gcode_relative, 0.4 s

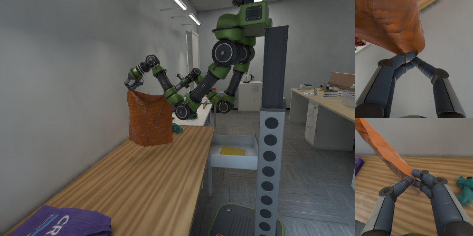R 578 -114 1200, 71 43 -57, 45 -88 -10, 0, tips 0 -5 146, 12 4 147, -12 2 146. L 713 197 1279, 69 -21 -70, 40 91 12, 0, tips 0 3 145, 12 -6 146, -12 -4 146. Base. Camera -142 1185 1411, 45 -85 -27, -89 -45 -6

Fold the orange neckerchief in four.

T1 G91 G1 X-4.7 Y-20.7 Z35.8 A-4.2 B4.1 C-8.0 S0.0
T2 G91 G1 X8.8 Y-8.1 Z-24.6 A-2.3 B1.6 C-3.4 S0.0
